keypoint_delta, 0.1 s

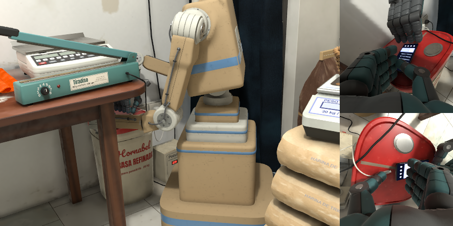R -254 626 1909, -23 92 -30, -54 -38 -75, 58, tips 0 -43 180, 43 40 183, 14 40 183, -14 40 183, -43 40 183. L -341 623 1770, -1 29 96, 92 38 -10, 0, tips 0 10 180, 43 -8 184, 14 -8 184, -14 -8 184, -43 -8 184. Camera 1120, -2 33 94, 100 5 0

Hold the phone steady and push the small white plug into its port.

R498500501502502503497499496t500500500i500500500m500500500r500500500l500500500 L500500500t500498499i500501499m500501499r500501499l500501499
